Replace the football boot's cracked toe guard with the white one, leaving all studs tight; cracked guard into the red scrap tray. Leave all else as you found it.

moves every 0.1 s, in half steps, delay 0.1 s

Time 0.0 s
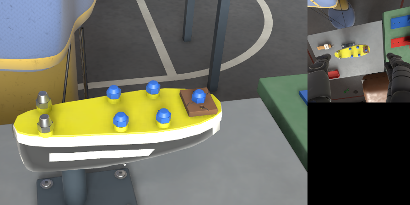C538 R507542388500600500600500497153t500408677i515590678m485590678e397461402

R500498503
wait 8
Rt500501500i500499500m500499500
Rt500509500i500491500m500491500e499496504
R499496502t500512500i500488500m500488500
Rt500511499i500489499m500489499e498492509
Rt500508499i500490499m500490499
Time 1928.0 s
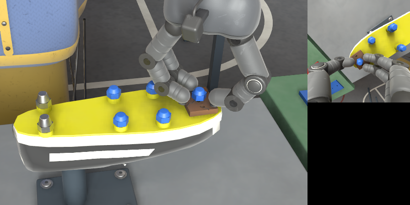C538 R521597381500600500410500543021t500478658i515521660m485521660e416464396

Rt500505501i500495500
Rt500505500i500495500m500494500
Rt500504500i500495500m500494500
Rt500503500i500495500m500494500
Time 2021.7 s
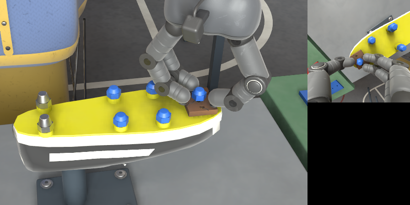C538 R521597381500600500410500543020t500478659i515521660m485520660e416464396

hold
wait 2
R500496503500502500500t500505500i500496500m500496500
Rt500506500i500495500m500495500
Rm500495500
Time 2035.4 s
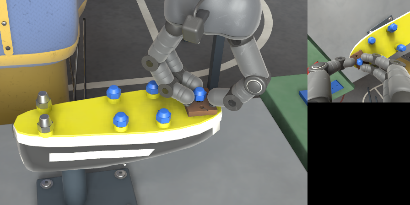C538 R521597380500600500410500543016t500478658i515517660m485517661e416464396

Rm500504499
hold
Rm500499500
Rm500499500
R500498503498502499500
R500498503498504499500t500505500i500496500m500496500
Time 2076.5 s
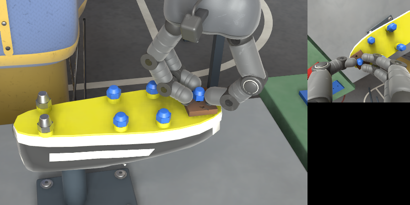C538 R521597380500600500410500544011t500484658i515516660m485517660e416463396

Rt500497500i500495500m500496500
Rt500497500i500495500m500495500
Ri500495500m500495500
Ri500501500m500495500
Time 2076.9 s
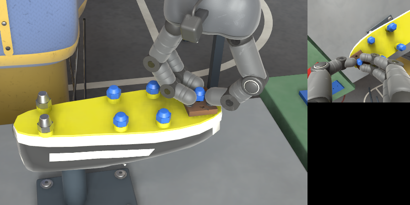C538 R520597381500600500410500544008t500482658i515511660m485513660e416464396

R502498501500498500500m500495500
R502498501t500502499i500499499m500499499
R502498501500498500500t500503499i500497499
Rt500501500i500499500m500502499
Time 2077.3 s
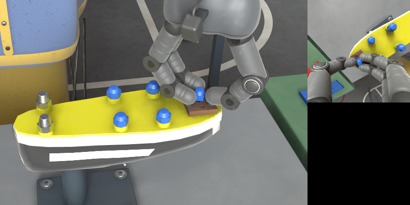C538 R520597381500600500410500543006t500483658i515511660m485511660e416464396

Rt500497500i500506500m500506499
Rt500495501i500509500m500508500
Ri500509500m500508500
hold
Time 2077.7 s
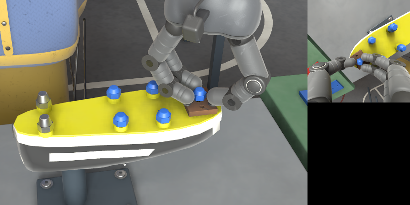C538 R521597380500600500410500543015t500480658i515517660m485518660e417464396

Rm500502500
Rt500499500
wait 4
R498498503500502500500t500504500i500496500m500496500
Rt500505500i500495500m500495500
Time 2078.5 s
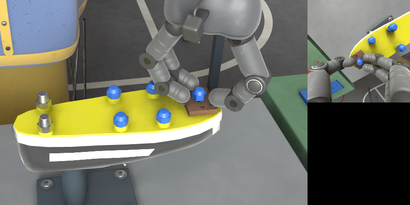C538 R521597381500600500410500544019t500479659i515520660m485520660e416464396

R499498502500502500500t500505500i500495500m500495500
Rt500504500i500495500m500495500
R500498503t500503500i500495500m500495500
Rt500498500i500495500m500495500
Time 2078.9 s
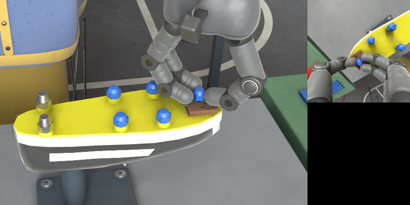C538 R520597381500600500410500544008t500484659i515514660m485514660e416464396

Ri500495500m500495500
Ri500495500m500494500
Rt500501499i500499499m500499499
R502498501500498500500t500503498i500499498m500499498
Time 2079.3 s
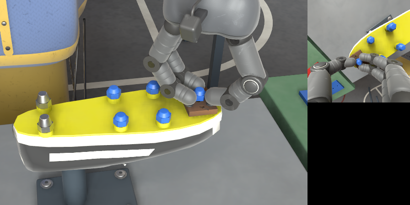C538 R520597381500600500410500544006t500482659i515510661m485510661e416464396

Rt500505498i500498498m500498498
R502498501500498500500
Rt500500501i500499500m500499500
Rt500497501i500501501m500500501
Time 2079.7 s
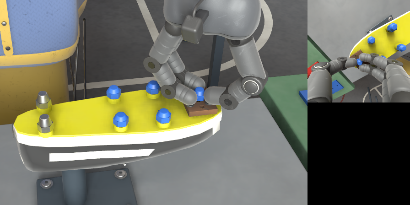C538 R521597381500600500410500543004t500484658i515511660m485511660e416464396

Rt500495500i500502500m500502500
Rt500495500i500504500m500503500
Rt500495500i500505500m500505500
R499498502i500510500m500510500
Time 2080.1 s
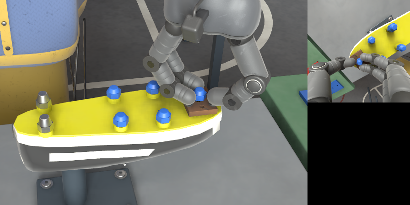C538 R521597381500600500410500543013t500478658i515514660m485514661e416464396

Rt500499500i500507500m500509499
Rm500504499
Rt500501500i500501500
Rm500499500
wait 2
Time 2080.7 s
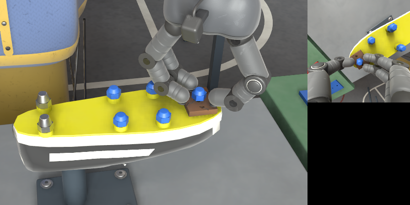C538 R520597381500600500410500543021t500478658i515521660m485521660e416464396

R500498503500502500500t500504500i500495499m500496500
Rt500505500m500495500
R500498503498502499500i500495500m500495500
Rt500503500i500495500m500495500
Rt500503500i500495500m500495500
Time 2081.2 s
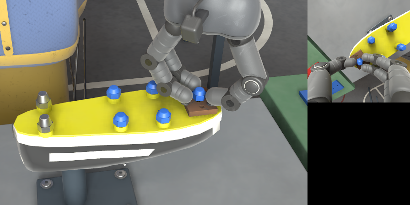C538 R521597381501600500410501544011t500483658i515516660m485516660e416464396

Rt500503500i500495500m500495500
Rt500499500i500495500m500495500
R499498502t500498500i500501500m500495500
Rt500500499i500499500m500499500
